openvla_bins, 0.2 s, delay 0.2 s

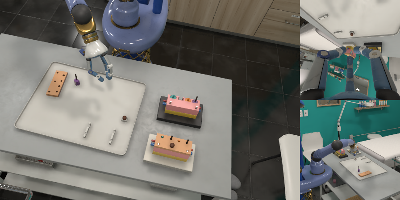R -179 -95 1049, 31 89 34, 89 -39 22, 22, tips 0 -19 147, 17 9 146, -17 9 147. Base. Camera 1805, 9 -55 -83

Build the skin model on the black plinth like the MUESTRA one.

93 114 139 162 85 127 39 128 128 128 128 128 128 128 128 128 128 128 128
